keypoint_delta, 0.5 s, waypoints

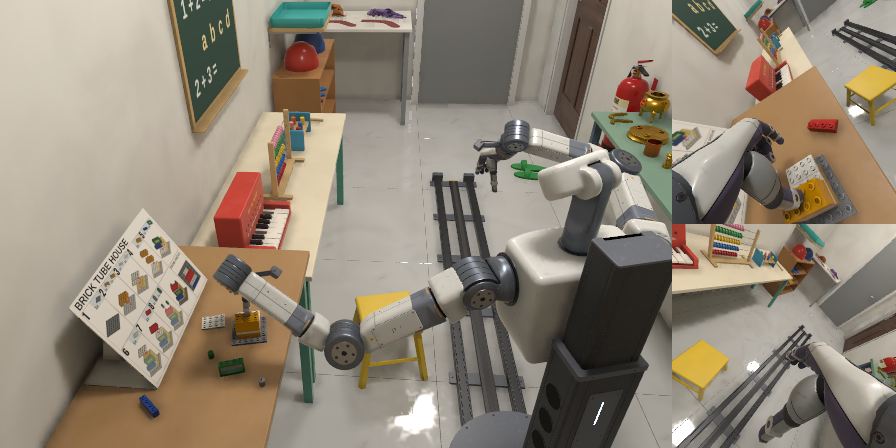R 459 841 1481, 0 100 0, -18 0 98, 96, tips 15 -12 123, 21 106 124, 4 106 125, -13 107 122, -28 104 102. L -265 986 1094, -1 100 5, 13 5 -99, 50, tips 14 -2 124, 15 -91 125, 6 -43 74, -10 -40 66, -22 -39 59. Base. Camera 1076, -1 56 83, 100 2 0

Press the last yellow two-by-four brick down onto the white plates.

R499501500500499501500499501 L499513500499500504500500495t505497501i499500500m500500500r500500500l501500499 B500500500
